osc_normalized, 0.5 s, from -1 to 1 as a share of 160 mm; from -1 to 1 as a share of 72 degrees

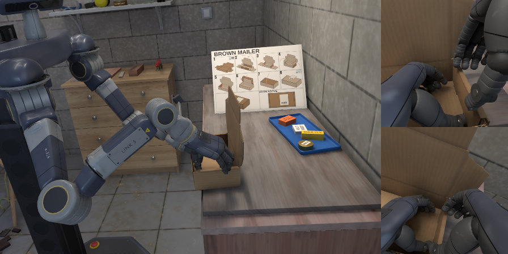R 550 -194 924, -1 32 -95, 100 -3 -2, 62, tips 16 8 124, 21 85 125, 4 86 125, -12 86 122, -27 88 109. L 564 -165 858, 29 -55 -78, -95 -22 -20, 65, tips 27 -6 124, 21 -86 125, 4 -86 125, -11 -86 122, -28 -88 109. Base. Camera 570 -968 1390, -8 91 -41, 99 5 -9

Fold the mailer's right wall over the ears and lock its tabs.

[-0.004, 0.017, 0.000, -0.033, 0.004, -0.004, -0.31, 0.000, 0.000, 0.000, 0.000, 0.000, 0.000, 0.000, 0.000, 0.000, 0.000, 0.000, 0.000, 0.000, 0.000, 0.000, -0.001, 0.000, 0.000, 0.000, 0.000, 0.000, -0.38, -0.065, -0.009, 0.004, 0.000, 0.000, 0.000, 0.000, 0.000, 0.000, -0.014, -0.002, -0.003, 0.000, 0.000, 0.000, 0.000, 0.000, 0.000]
